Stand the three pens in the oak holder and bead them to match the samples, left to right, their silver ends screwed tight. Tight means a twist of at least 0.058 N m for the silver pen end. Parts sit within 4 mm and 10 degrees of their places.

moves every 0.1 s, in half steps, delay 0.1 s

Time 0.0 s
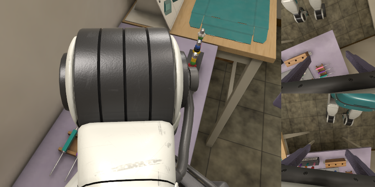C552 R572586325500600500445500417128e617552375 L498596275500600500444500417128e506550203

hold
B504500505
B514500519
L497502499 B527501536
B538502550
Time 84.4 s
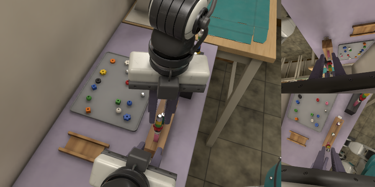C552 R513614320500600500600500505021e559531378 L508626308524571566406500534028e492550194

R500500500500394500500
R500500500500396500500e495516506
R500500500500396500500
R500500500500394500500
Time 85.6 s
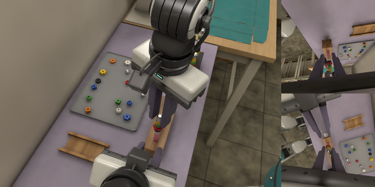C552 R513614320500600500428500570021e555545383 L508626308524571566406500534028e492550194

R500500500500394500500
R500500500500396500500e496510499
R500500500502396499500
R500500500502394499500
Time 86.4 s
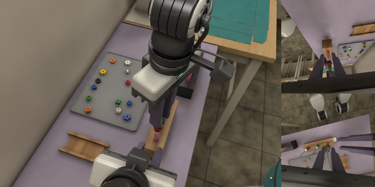C552 R513614321500600500441500419021e553551384 L508626308524571566406500534028e492550194

R500500500500394500500
R500500500500402500500e498508501
R500500500500440500500
hold
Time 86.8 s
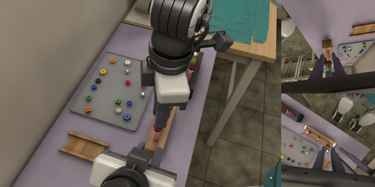C552 R513614320500600500516500401021e553554384 L508626308524571566406500534028e492550194

hold
R500500500500500500486
hold
hold
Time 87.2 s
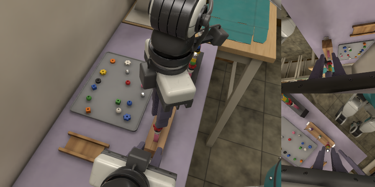C552 R513614320500600500524500403021e553554384 L508626308524571566406500534028e492550193

hold
hold
hold
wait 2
R500500500500544500500
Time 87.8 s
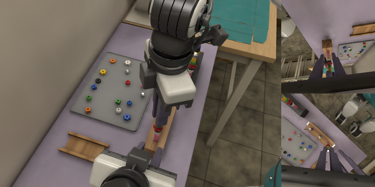C552 R513614320500600500524500403012e553554384 L508626308524571566406500534028e492550193

R500500500500590500500
R500500500500604500500
R500500500500604500500e503482497
R500500500500604500500
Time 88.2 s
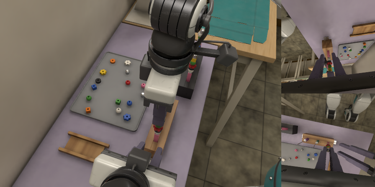C552 R513614321500600500462500408012e553553384 L508626308524571566406500534028e492550193

R500500500500606500500
R500500500500606500500
R500500500500606500500e506482498
R500500500500604500500
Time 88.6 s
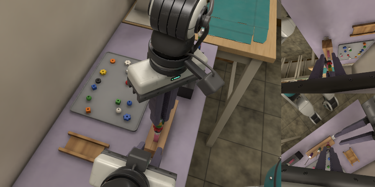C552 R513614321500600500407500463012e553550383 L508626308524571566406500534028e492550193

R500500500501604502500
R500500500501606502500e506484500
R500500500498606501500
R500500500498604501500
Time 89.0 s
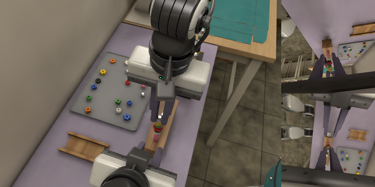C552 R513614321500600500409500542012e554546383 L508626308524571566406500534028e492550193

R500500500500604500500e505480494
R499500498500606500500
R499500498501606502500
R500500500501604502500
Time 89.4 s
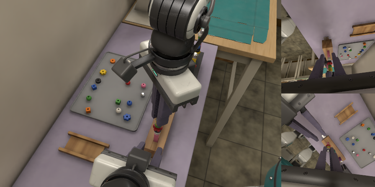C552 R513614320500600500467500595012e556542382 L508626308524571566406500534028e492550193

R500500500500604500500e507478494
R498500501500606500500
R500500500500606500500
R500500500500604500500
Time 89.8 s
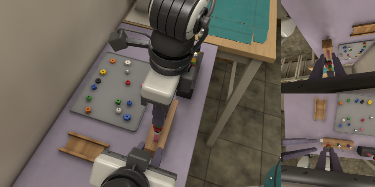C552 R513614320500600500536500593012e557538381 L509626308524571566406501534028e492550194

R500500500500604500500e508476491
R500500500500606500500
R500500500501606502500
R500500500500604500500
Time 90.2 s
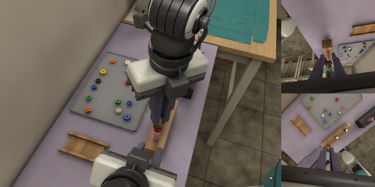C552 R513614320500600500596500529012e558534379 L508626308524571566406500534028e492550193

R500500500500598500514
R500500500500560500509
R500500500500520500500e503488495
hold
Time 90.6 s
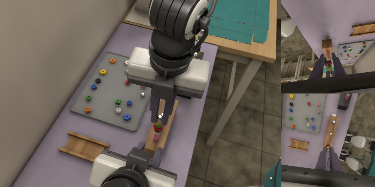C552 R513614320500600500597500474012e559530377 L508626308524571566406500534028e492550193

hold
hold
R500500500500492500500
R500500500500456500500
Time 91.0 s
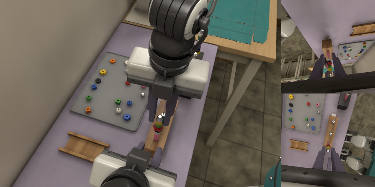C552 R513614320500600500596500473021e559529377 L508626308524571566406500534028e492550194

R500500500500416500500
R500500500500398500500
R500500500500396500500
R500500500500394500500
